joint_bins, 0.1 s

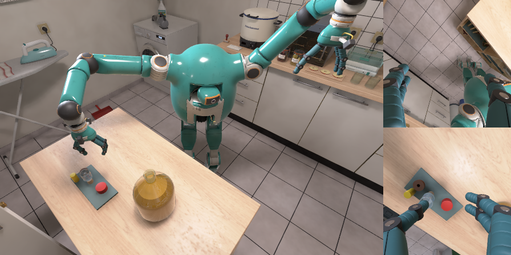R joints 80 99 -72 91 105 -83 -85, 426 -505 982, -2 3 -100, -10 99 3, 63, tips 0 -41 146, 12 39 146, -12 39 146. L joints 7 146 24 75 -36 110 -77, 348 369 1326, 0 0 -100, 0 -100 0, 126, tips 0 75 145, 12 -74 147, -12 -74 147. Torso joints 468. Base. Camera 985 -88 1668, -72 1 -70, 2 100 0

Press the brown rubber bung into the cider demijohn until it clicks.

122 124 127 111 130 131 112 129 128 128 128 128 128 128 128 128 128 128 128 128 128 128 128 128 255 128 128 128 128 128 128 128 128 128 128 128 128 128
